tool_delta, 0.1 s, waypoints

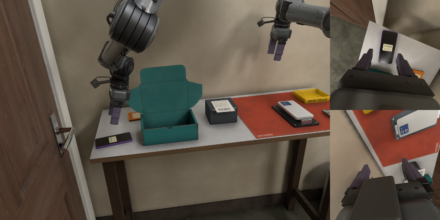R 478 325 1203, -11 99 6, -8 5 -100, 94. L -230 446 911, -29 96 -4, -27 -4 96, 66. Base. Camera 565, -3 43 90, 100 7 0

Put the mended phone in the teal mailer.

R500500500 L501505507500500500524 B500499500
